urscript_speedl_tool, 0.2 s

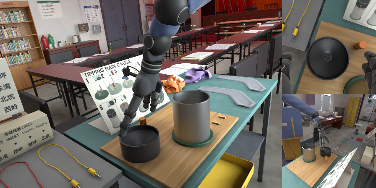R -48 308 615, -32 93 18, 48 0 88, 152, tips 0 -92 177, 15 90 178, -15 90 178. Camera 456, -4 35 94, 99 12 0

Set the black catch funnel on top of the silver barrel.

speedl(in_tool([-0.031, -0.014, 0.109, 0.03, 0.00, -0.06]), a=5)
rq_move(0)
set_thumb([0.000, 0.000, 0.000])
set_index([0.000, 0.000, 0.000])
set_middle([0.000, 0.000, 0.000])
